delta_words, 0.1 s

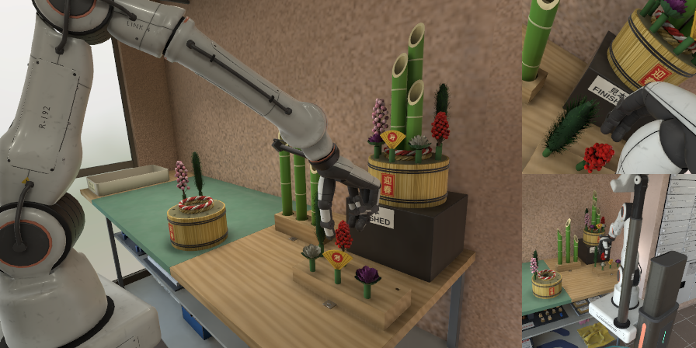R 178 313 704, -1 100 0, 85 1 53, 63, tips 21 24 177, 34 109 178, 9 109 178, -14 57 93, -30 56 85. Base. Camera 461, -2 23 97, 100 7 0

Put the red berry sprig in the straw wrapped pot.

R down 16 tipaway 0 close 17t500511500i500489500m500490500r500499500l500500500 B500500500
